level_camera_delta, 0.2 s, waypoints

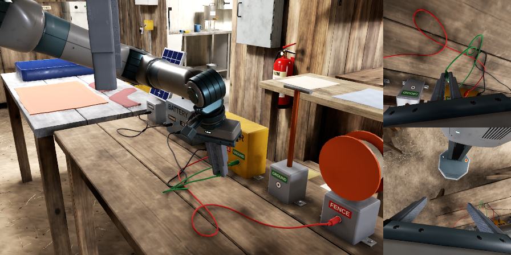R -111 88 467, 0 100 0, -15 0 99, 128. L 75 428 825, 17 94 30, -86 -1 51, 12. Base. Camera 505, 0 35 94, 100 0 0

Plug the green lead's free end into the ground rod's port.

R500500500500500500500 L562505458499534499489 B500500500
